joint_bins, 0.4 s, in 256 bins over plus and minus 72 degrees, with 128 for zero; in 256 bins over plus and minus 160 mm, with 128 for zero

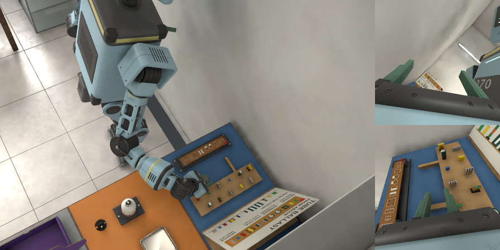R joints -19 23 66 91 -95 75 -71, 190 -648 854, 77 13 -62, 16 -99 0, 30. L joints -23 9 -6 127 -50 54 -74, 253 94 1030, 45 -75 49, -83 -14 54, 110. Torso joints 496. Base. Camera -294 -1039 2464, 28 37 -88, 92 -38 13

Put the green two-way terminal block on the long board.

129 137 131 108 134 130 116 70 128 128 128 128 128 128 128 255 128 128 128 128
